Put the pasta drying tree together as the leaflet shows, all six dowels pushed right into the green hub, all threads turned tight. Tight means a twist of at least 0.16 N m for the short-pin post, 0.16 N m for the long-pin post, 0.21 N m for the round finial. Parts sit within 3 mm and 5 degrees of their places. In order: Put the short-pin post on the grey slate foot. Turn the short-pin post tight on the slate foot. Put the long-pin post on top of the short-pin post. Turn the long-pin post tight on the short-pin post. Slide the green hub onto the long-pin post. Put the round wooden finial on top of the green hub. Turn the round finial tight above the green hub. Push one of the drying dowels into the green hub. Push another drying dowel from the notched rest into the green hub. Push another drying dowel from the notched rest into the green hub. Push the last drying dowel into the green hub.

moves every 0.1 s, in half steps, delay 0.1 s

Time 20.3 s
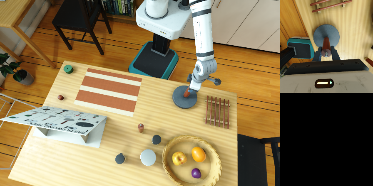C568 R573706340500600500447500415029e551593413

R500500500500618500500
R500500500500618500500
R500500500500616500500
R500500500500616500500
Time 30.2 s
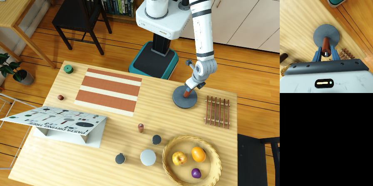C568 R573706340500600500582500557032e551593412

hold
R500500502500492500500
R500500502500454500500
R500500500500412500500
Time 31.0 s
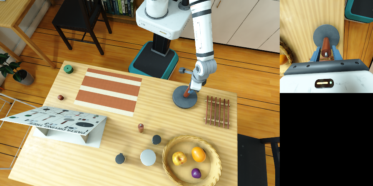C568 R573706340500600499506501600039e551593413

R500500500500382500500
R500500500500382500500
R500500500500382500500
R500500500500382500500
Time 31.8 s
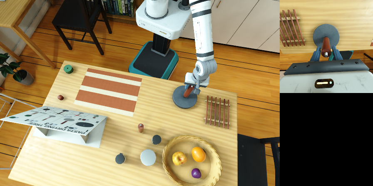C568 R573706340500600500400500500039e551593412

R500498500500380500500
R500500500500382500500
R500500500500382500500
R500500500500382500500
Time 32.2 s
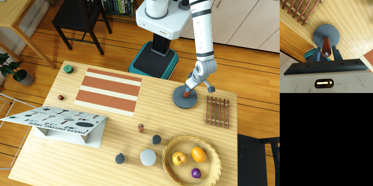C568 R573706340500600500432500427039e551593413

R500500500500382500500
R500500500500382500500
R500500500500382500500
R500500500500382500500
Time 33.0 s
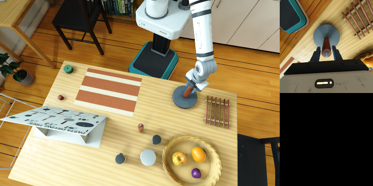C568 R573706340500600500570500429039e551593412

hold
R500500500500500500460
hold
hold
hold
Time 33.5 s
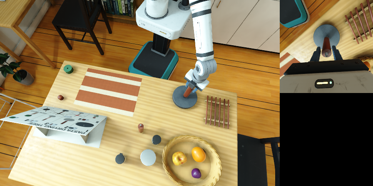C568 R573706340500600500572500431032e551593412

hold
hold
R500500500500508500500
R500500500500540500500
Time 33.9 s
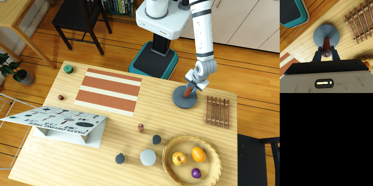C568 R573706340500600500571500429029e551593412

R500500500500574500500
R500500500500596500500
R500500500500600500500
R500500500500600500500
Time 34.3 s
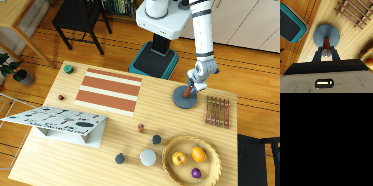C568 R573706340500600500520500402029e551593412

R500500500500600500500
R500500500500600500500
R500500500500600500500
R500500500500600500500
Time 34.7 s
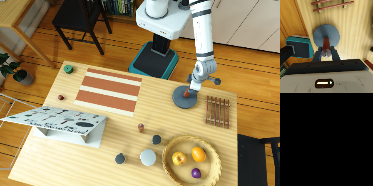C568 R573706340500600500453500412029e551593412

R500500502500602500500
R500500502500602500500
R500500500500596500500
R500500500500578500500
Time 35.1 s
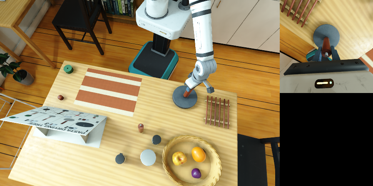C568 R573706340500600500408500461029e551593412

R500500500500558500500
R500500502500546500500
R500500502500542500500
R500500500500528500500
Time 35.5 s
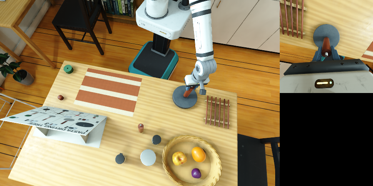C568 R573706340500600499400500496029e551593413

hold
hold
R500500500500512500500
R500500500500522500500
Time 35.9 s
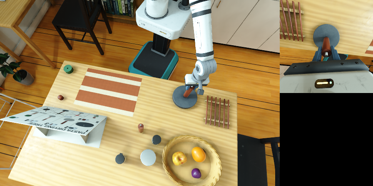C568 R573706340500600499400500503029e551593413

R500500500500518500500
hold
hold
R500500500500502500523
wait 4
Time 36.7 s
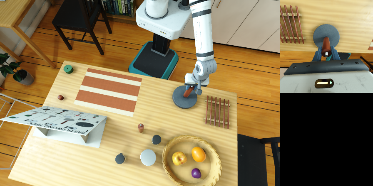C568 R573706340500600499401500511029e551593412

hold
hold
hold
hold
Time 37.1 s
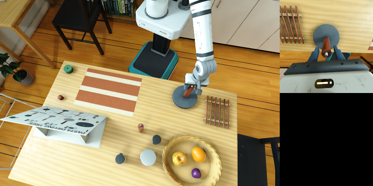C568 R573706340500600499401500511052e551593412

hold
R500490500
R500478500
R500456500
R495440495498500500506
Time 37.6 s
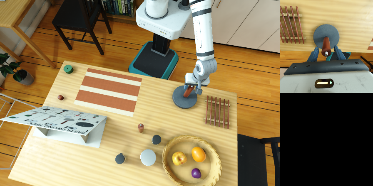C568 R573704340500600500401500511052e551591414

R475438475490500498500
R452452455481500495500
R427478436472502495500
R415498429466502496500
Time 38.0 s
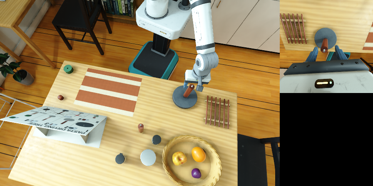C568 R566693334502600491401503511058e545587417

R409506428466502498500
R404504432465502499500
R400500438467502502500
R397498443468502504500
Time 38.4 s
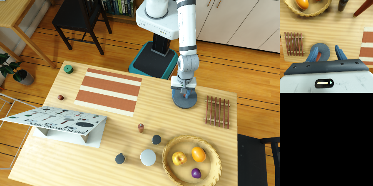C568 R548693320503595468401507511058e536586416

R394494446470502505500
R392492452471504507500
R391490458475504508500
R391490464477504511500
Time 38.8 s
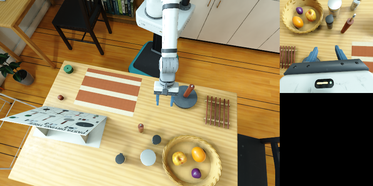C568 R527692310499586450401506512058e527587415

R397490468479504509500
R410494473481504510500
R435504473486502507500
R457518473492502506500
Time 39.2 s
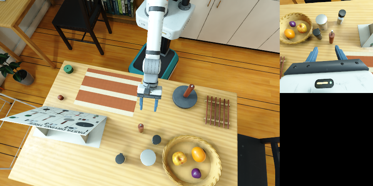C568 R507691304492579439401501514058e520589413

R477522478
R489516485
hold
R500500498498500500500
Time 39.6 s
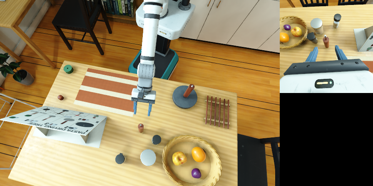C568 R503694300491577437401500515058e519593410

R500500500
hold
hold
hold
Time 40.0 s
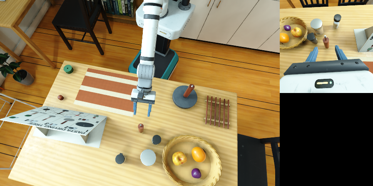C568 R503694300491577437401500515058e519593410

R500508494
R500516485
R499530473
R496536466
R496536468
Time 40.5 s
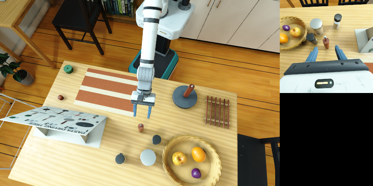C568 R503698296491577437401500514058e518599406

R496530474
R499524479
R499522481
R498522483
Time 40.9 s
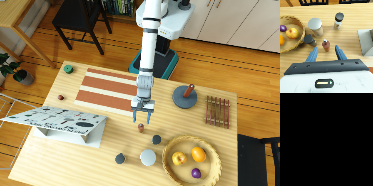C568 R502705291491577437401500515058e518605402

R496522483
R498524483
R498522483
R498520485
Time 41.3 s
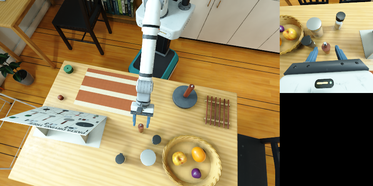C568 R502709287491577437401500515058e517610398

R499514489
R500508494
R500502498
hold
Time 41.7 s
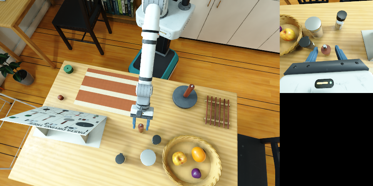C568 R501712285491577437401500515058e517613397

hold
R500500500500500500460
R500500500500500500460
R500500502500500500460
R500498502500500500460
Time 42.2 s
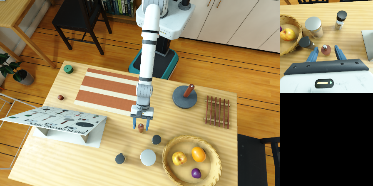C568 R501712285491577437401500515046e517613397

R500498500500500500460
R500498500500500500467
hold
hold
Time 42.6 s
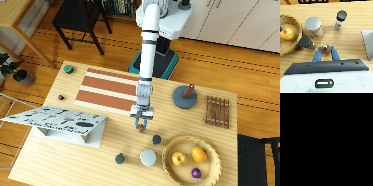C568 R501712285491577437401500515029e517612397

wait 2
R500490502
R501478504
R502456507
R508438510
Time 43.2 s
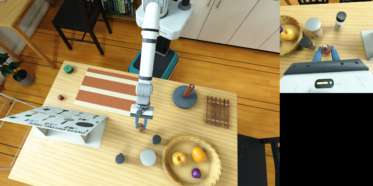C568 R501708286491577437401500515029e517610399

R529422516500496500500
R552420523500492500500
R576424527500490500500
R587432530500488500500
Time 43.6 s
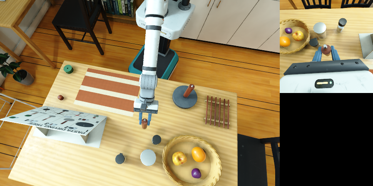C568 R510693290494577436401500510029e522598406

R590438535500486500500
R591440539500486500500
R590440543500486500500
R590442545500486500500
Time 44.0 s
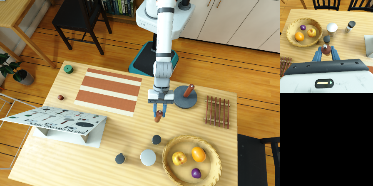C568 R528681297499577436400500501029e529588414

R586444551500486500500
R583446556500486500500
R582446560500486500500
R581448564500486500500
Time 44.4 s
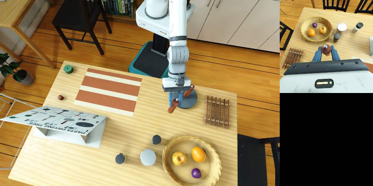C568 R545670308505577436400500492029e535578425

R578450567500486500500
R577452571500486500500
R574454574500486498500
R569456577500486498500
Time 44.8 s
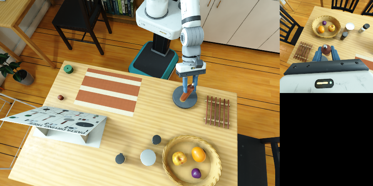C568 R561661322511577437402500482029e539570438

R560460575500486500500
R551468568500488500500
R540486555502490500500
R529502540502492500500
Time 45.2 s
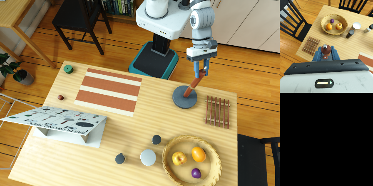C568 R572655335517577438403500474029e540565450

R515514522
R506514508
R501510502
hold
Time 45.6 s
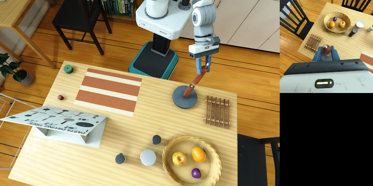C568 R574658338518577439404500472029e540565451

hold
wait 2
R498504500
R498512500
R498522500
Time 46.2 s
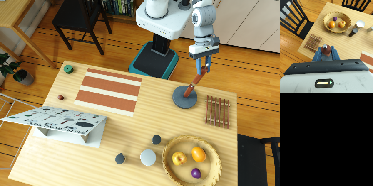C568 R573658338518577439404500472029e540565450

R500524498
R500520500
R500514500
hold
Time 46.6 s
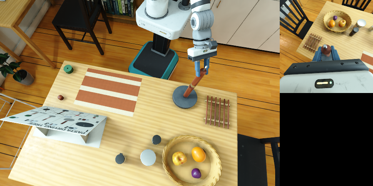C568 R573663338518577439404500472029e541566448

hold
hold
R500498502
hold
hold
R500498502
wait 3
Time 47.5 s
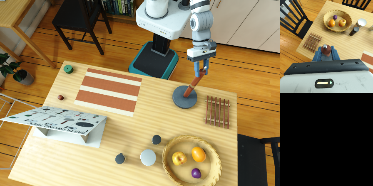C568 R573663338518577439404500472029e541566448

R500502500
R500506500
R500508500
R500508500
R500508500
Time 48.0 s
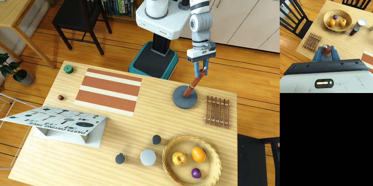C568 R573665338518577439404500472029e541566447

R500508500
R500508500
R500508500
R500508500
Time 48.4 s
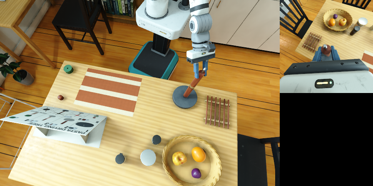C568 R573666338518577439404500472029e542567446

R500506500
R500500498
hold
hold
R500500500
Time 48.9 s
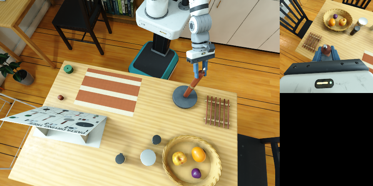C568 R573666338518577439404500472029e542567446

hold
hold
R500500500500500500513
hold
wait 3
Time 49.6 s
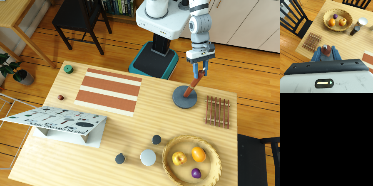C568 R573666338518577439404500472042e542567446

R500500500504500501500
R500502500510500502500
R500502500517500504500
R500502502525500506500
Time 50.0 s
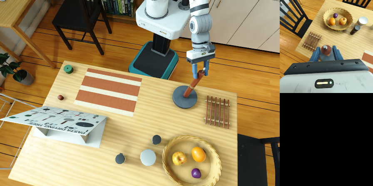C568 R573667338517580442404500472042e542567445

R500500502531500510500
R500500502532500510500
R499502504532500510500
R499502504533500508500
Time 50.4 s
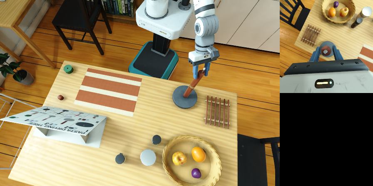C568 R573667338512591460404500472042e543570440

R497502503532500510500
R500502502531500510500
R500504502531500510500
R499504504531500508500
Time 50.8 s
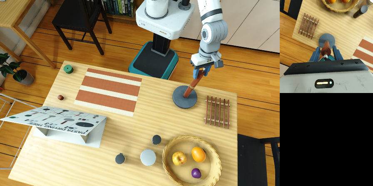C568 R573668339506598480404500472042e546575432

R499504504529500507500
R500502502523500506500
R500500502513500505500
hold
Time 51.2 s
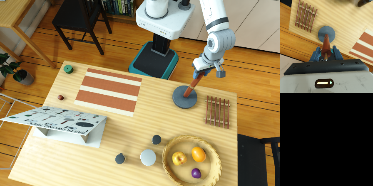C568 R573668340501600498404500472042e547580425

hold
hold
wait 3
R500500498
hold
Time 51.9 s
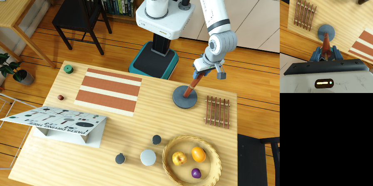C568 R573668340500600499404500472042e548580425

hold
hold
R500500500500500500460
R500500500500500500460
R500500500500500500460
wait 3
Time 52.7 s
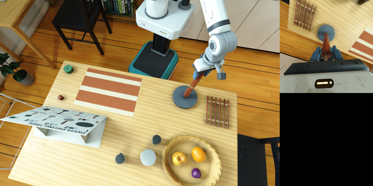C568 R573668339500600499404500472042e548581425

R500500500500500500461
hold
R500500500500510500500
R500500500500548500500
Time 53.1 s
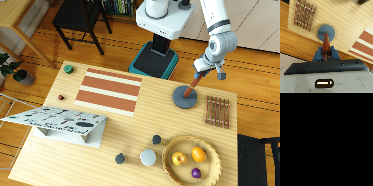C568 R573668339500600499404500473029e548581425

R500500500500590500500
R500500500500612498500
R500500500500616498500
R500500500500616498500
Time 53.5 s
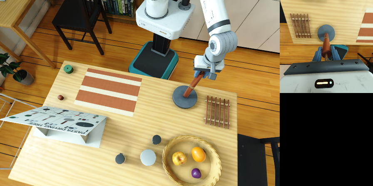C568 R573668339500600499405500532029e548581425

R502500500500616498500
R502500500500616498500
R502500500500618500500
R502500499500618500500
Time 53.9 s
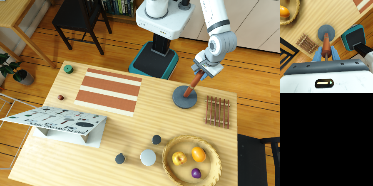C568 R572668340500600500457500590029e548581425

R502500499500616500500
R502500499500616500500
R502500499498616500500
R502500499498618500500
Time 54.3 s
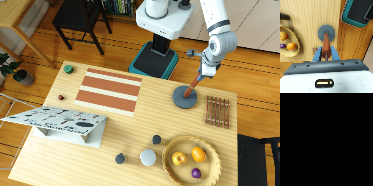C568 R572668340500600500535500594029e548581424

R502500499498606500500
R501500496498568500500
R501500496
hold
